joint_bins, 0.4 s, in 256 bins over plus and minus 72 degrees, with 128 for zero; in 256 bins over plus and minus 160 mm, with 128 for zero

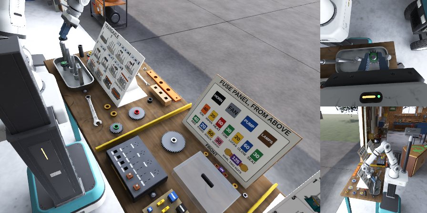R joints 51 22 115 19 74 23, 342 -232 214, -6 57 -82, 99 10 0, 25. Torso joints 578. Base. Camera -777 -122 774, 56 -43 -71, -49 -86 13

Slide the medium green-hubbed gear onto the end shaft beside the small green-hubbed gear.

128 132 131 129 122 126 0 128 128 128 128
